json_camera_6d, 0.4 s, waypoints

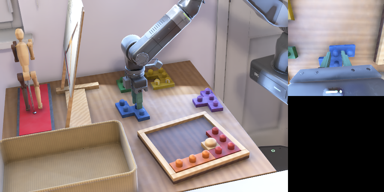R -24 26 1570, 5 86 51, 37 46 -81, 34. Camera 863, -5 -86 -51
{"arm": {"position": [-0.024, 0.026, 1.570], "rotation": [0.926, -0.232, 0.298, 0.374, 0.457, -0.807], "gripper": 0.034}}

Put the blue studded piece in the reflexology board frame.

{"arm": {"position": [-0.023, 0.034, 1.575], "rotation": [0.926, -0.231, 0.298, 0.374, 0.457, -0.807], "gripper": 0.000}}
